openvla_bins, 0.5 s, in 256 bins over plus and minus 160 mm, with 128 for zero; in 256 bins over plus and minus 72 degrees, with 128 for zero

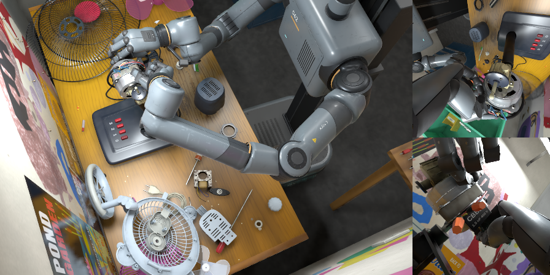R -258 -220 1149, -84 38 40, -43 0 -91, 0, tips 15 43 123, 24 48 124, 6 48 121, -14 43 56. L -178 -179 1088, -74 -47 48, -59 12 -80, 0, tips 18 -35 108, 24 -52 108, 6 -44 69, -13 -40 60. Base. Camera 1384, 4 -38 -93

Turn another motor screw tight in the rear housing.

128 128 128 128 128 128 0 128 128 128 128 128 128 128 128 128 128 128 128 129 128 128 127 126 129 0 129 126 127 128 129 129 128 128 126 128 127 126 128 128 128
